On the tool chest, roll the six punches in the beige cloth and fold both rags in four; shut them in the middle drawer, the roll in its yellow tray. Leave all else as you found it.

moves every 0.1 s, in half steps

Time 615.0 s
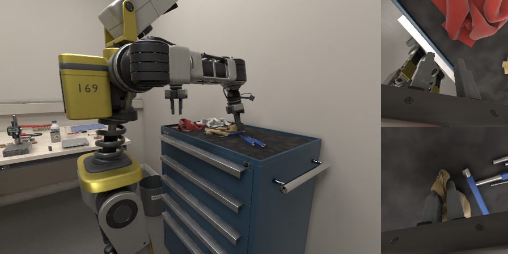C511 R561549477521598502508500400008e534487406 L481533491501600501596499472030e416482524

L517504483500532503500
L522508483501532499500
L528512485503532494500
L531516485504534493500
L531516485506534494500
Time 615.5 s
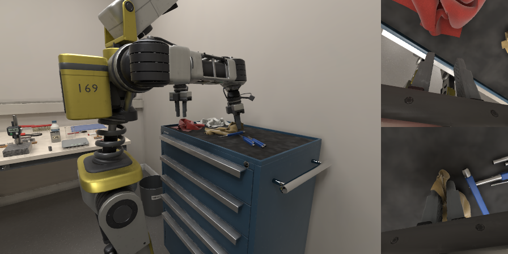C511 R561549477521598502508500400008e534487406 L488536487504600502583498444030e423483523

L531514485506532494500e528500497
L532514487504532493500e527500495
L532516487504534493500e523504497
L531516485504534493500e525504494
R500500500 L532514484504534493500
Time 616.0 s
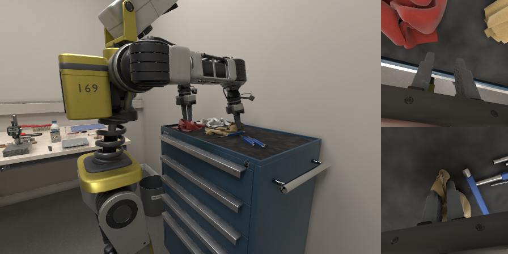C511 R561549477521598502508500400008e534487406 L497540483511599504561496421030e431483522

L532512484504534493500
L531514485504534493500
L531516485504532493500
L531516485504532493500
L532514484504534493500
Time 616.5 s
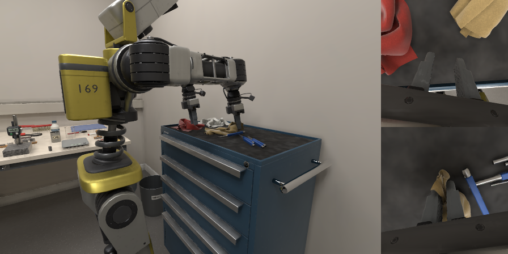C511 R561549477521598502508500400008e534487406 L506544479519598503533497406030e437486521

L531514482504534493500
L532514484506532491500
L531514485504532493500
L528514485504532493500
L518508490504520496500
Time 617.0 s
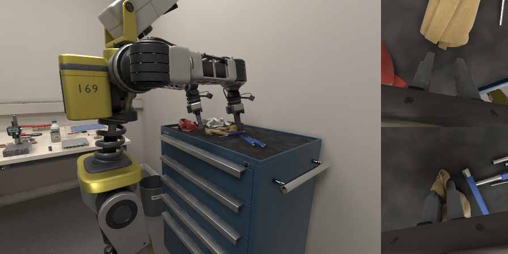C511 R561549477521598502508500400008e534487406 L514548475526597501503500400030e442488519

L507502496501506499500
hold
hold
R493478507500494497500 L493484504500500492488
R487456513501486496500 L486470506501502484500
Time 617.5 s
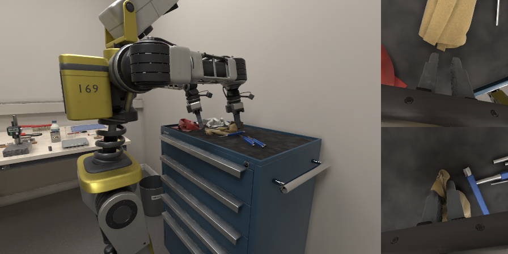C511 R561546478522598503511501401008e534486406 L513545475530595501502500400018e441488519

R482444516500482494500 L483462509501502482500
R483446514500484494500 L485464507498502482500
R483448517501484496500 L485464507498502482500
R483448514501484496500 L485464507501502482500
R483446514501484496500 L485464507501502482500
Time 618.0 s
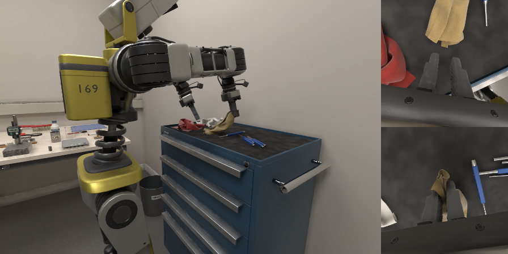C511 R556531482526596507526500404008e533478406 L509535477546589500500500400018e429486522

R485446516503484494500 L485464507501502482500
R483446517501484493500 L485462507500502483500
R483450514500482494500 L487464507498502482500
R490458507504474496500 L504468504500502480500
R497466500506468497500 L523474502500502480500
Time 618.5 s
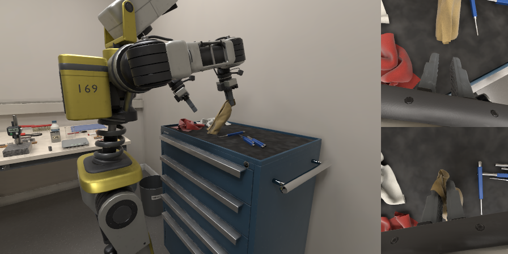C511 R552518485529595515545501411008e532471406 L507526479561579499498500400018e417485524

R503470494507466496500 L534476502498504482500
R500474494507464496500 L534476505498504479500
R499472496507464496500 L530474504498504479500e496498499
R499470496506464497500 L530474504498504479500
R498472493506464497500 L531476505498502479500
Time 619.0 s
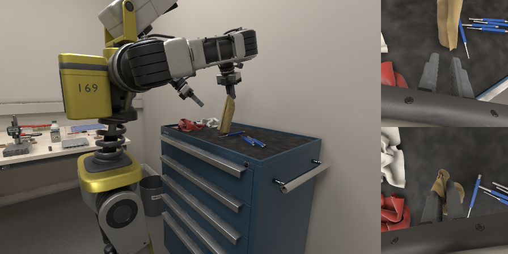C511 R552510484525592530572503431008e538468397 L516519480575566495495499400018e416485524

R498472493506464497500 L530476504498502479500
R497472494506464497500 L531474502498504479500
R497472494508464497500 L531474502500504480500
R497472494507464496500 L530476504500504480500
R498472493506464497500 L530474504498504479500
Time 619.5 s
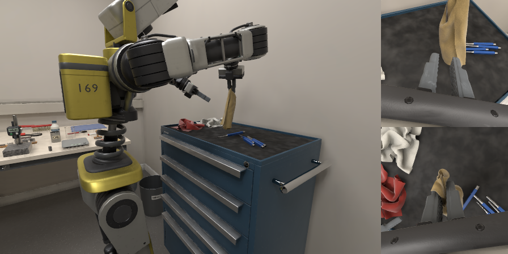C511 R552503482516589542591503459008e543468389 L524512480586551492491499400018e416488524

R497472494506464497500 L530474504498504479500
R497472494507464496500 L528474502498502479500
R497472494507464496500 L528474502498502479500
R496472493507464496500 L528474502498504479500
R497472492506466497500 L530474504498504479500
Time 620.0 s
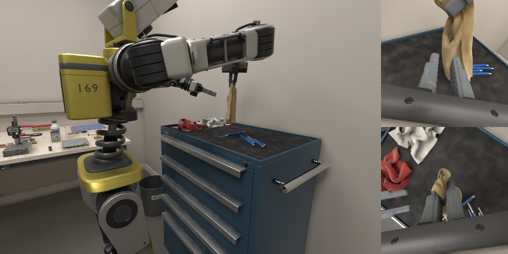C511 R551495480503586551600501492008e545468384 L532505481594533488488500401018e418492524

R496474493506468497500 L527474504498504482500
R499484496504478499500 L516484501500502489500
hold
L500500500
hold
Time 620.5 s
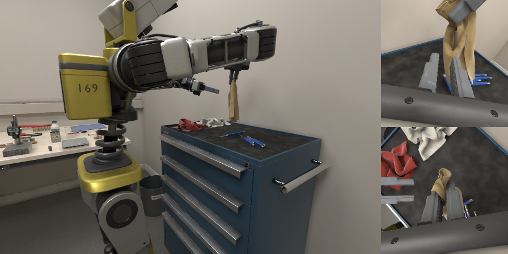C511 R550493480497585553600500504008e546469382 L535502482596526487487500401018e420494523

hold
R500498500
hold
hold
hold
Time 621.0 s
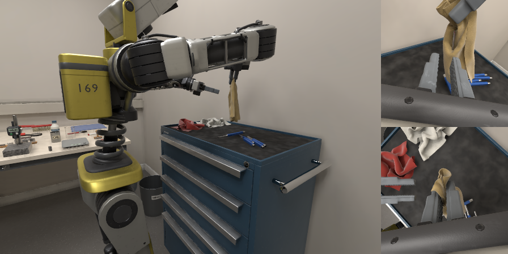C511 R550492480497585553600501504008e546469382 L535503482596526487487500401018e420494523

hold
hold
hold
hold
hold
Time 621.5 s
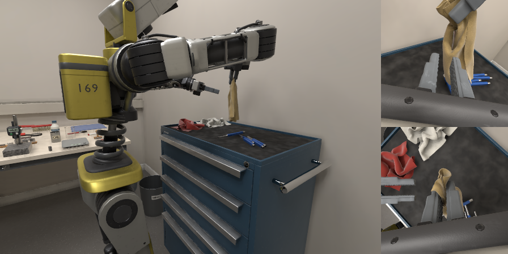C511 R550492480497585553600500504008e546469382 L535503482596526487487500401018e420494523

hold
hold
hold
hold
hold
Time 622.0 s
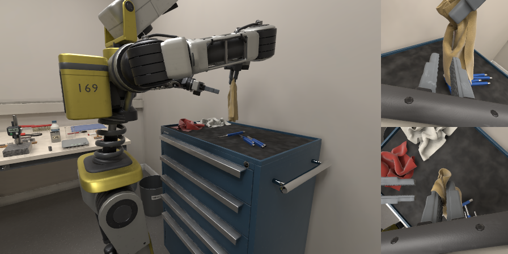C511 R550492480497585553600500504008e546469382 L535503482596526487487500401018e420494523

hold
hold
hold
hold
hold
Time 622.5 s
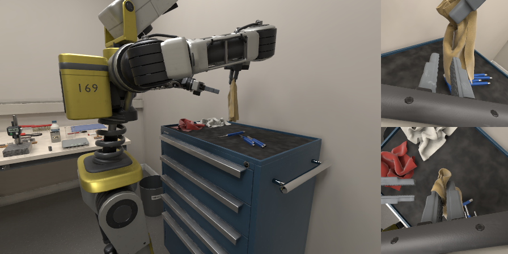C511 R550492480497585553600500504008e546469382 L535503482596526487487500401018e420494523

hold
hold
hold
hold
hold
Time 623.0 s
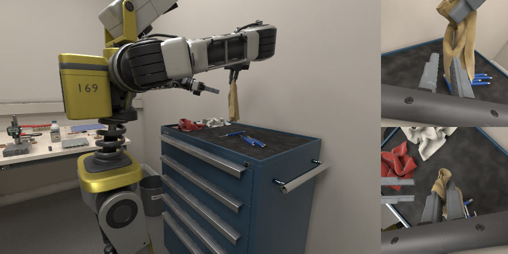C511 R550492480497585553600500504008e546469382 L535503482596526487487500401018e420494523

hold
hold
L517490491500500500492
L535480484
L542476479
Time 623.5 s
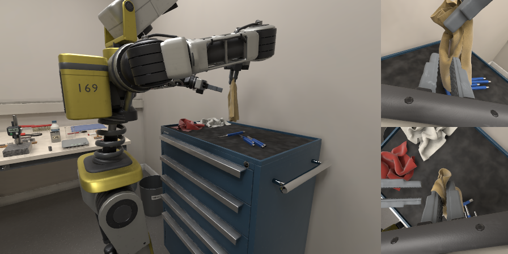C511 R550492480497585553600500504008e546469382 L540500479596526487487500401018e424493523

L541478481
L530488490
L518498495
L514504497
L514504497
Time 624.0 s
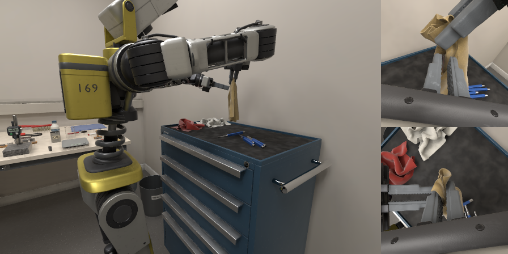C511 R550492480497585553600500504008e546469382 L547498477596526487487500401010e433492521

L516504498
L513504498
hold
L503500500
hold
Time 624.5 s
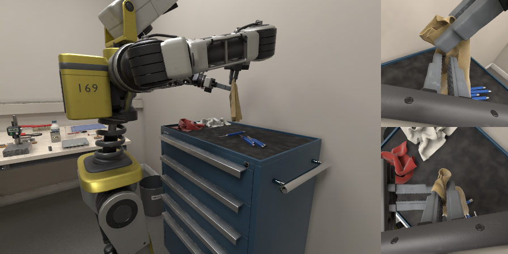C511 R550492480497585553600500504008e546469382 L549499477596526487487500401010e435493521

L500500500
hold
hold
hold
hold
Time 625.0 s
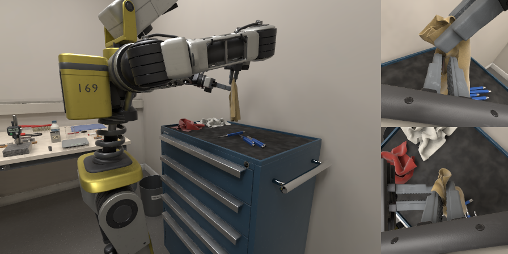C511 R550492480497585553600500504008e546469382 L549499477596526487487500401010e435493521

hold
hold
hold
hold
hold
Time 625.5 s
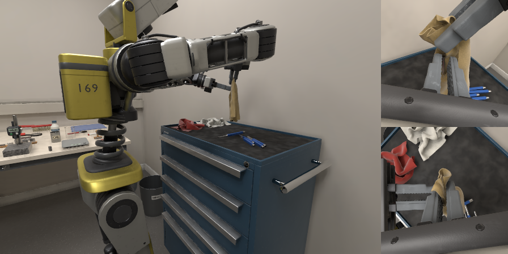C511 R550492480497585553600500504008e546469382 L549499477596526487487500401010e435493521

hold
hold
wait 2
L500500500500500500497
hold
L500500500500500500497
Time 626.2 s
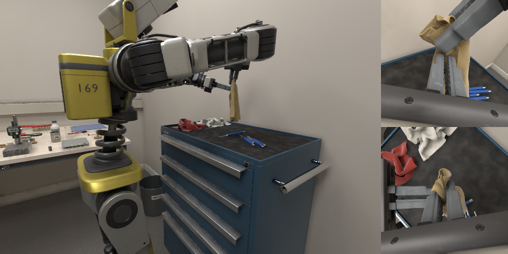C511 R550492480497585553600500504008e546469382 L549499477596526487487500401005e435493521

hold
hold
hold
hold
L500500500500500500504
